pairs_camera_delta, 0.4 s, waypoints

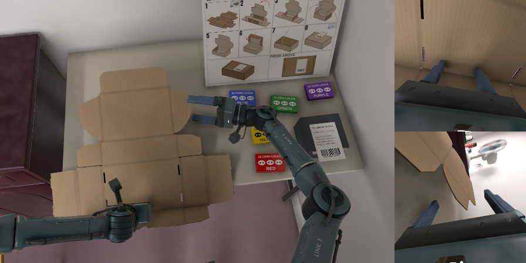R -9 -67 941, -98 -14 16, -9 -40 -91, 108. L -181 218 913, -3 5 100, 100 -9 3, 70. Base. Camera 1709, -1 -38 -92

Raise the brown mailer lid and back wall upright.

R: position x=-54 y=-7 z=+11 rotation rx=+0.0 ry=+0.1 rz=+0.1 | L: position x=-1 y=-1 z=+0 rotation rx=-0.2 ry=-0.1 rz=+0.1 grip=+1 | base forward=+0 left=+0 turn_left=+0.0
